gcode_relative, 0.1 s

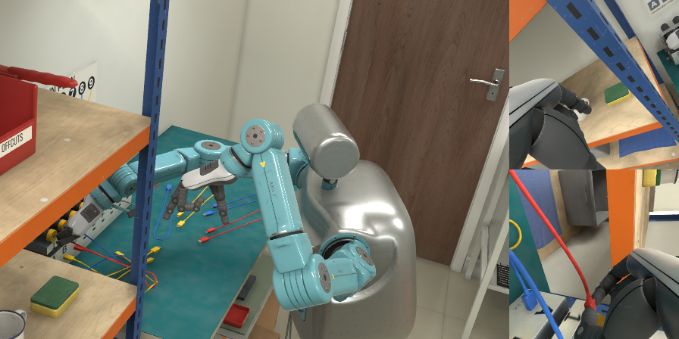R 787 -22 912, 62 -24 -75, 33 94 -3, 2, tips 19 34 106, 18 57 108, 7 45 62. L 475 299 1210, 0 0 -100, -100 0 0, 72, tips 15 12 123, 16 -105 124, 6 -44 74. Base. Camera 565 1471 1938, -14 -88 -46, -99 9 14

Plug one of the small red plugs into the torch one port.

T1 G91 G1 X1.2 Y-0.6 Z-0.1 A0.0 B0.0 C0.0 S0.0
T2 G91 G1 X0.0 Y0.0 Z0.0 A0.0 B0.0 C0.0 S72.0
